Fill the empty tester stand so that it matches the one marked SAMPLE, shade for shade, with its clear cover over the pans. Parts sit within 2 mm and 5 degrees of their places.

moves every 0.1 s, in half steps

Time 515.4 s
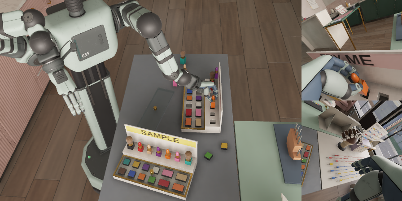C547 R421670413500600501553501415081t513490603i518589604m503590605r489590602e343621446 L543755484531591473427505432009t512472604i519449605m505450605r492464547e481652483

L498506502
L500508502
L500508502
L500508502
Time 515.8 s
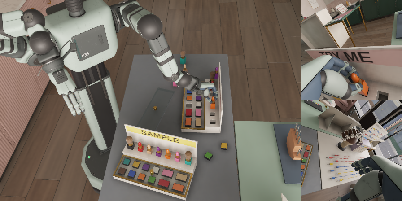C547 R421670413500600501553501415081t513490603i518589604m503590605r489590602e343621446 L543757484531591473427504432009t512472604i519449605m505450605r492464547e481653483

L500508502
L499510504
L499510504
L500510502
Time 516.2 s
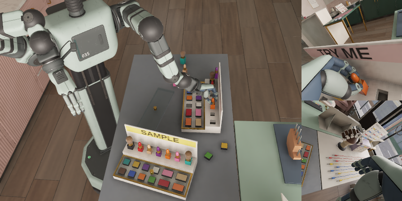C547 R421670413500600501553501415081t513490603i518589604m503590605r489590602e343621446 L543760484531591473427504432009t512472604i519449605m505450605r492464547e482655482

L500510502
L500510502
L500506502
hold
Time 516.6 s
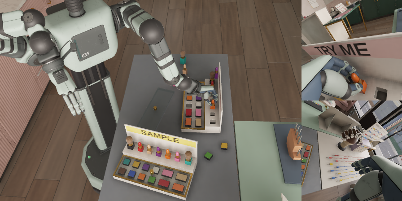C547 R421670413500600501553501415081t513490603i518589604m503590605r489590602e343621446 L543762484531591473427504432009t512472604i519449605m505450605r492464547e483657482

hold
Lt501492497
Lt500496499i500503499m500502499
Lt500501500i500499500m500499500
hold
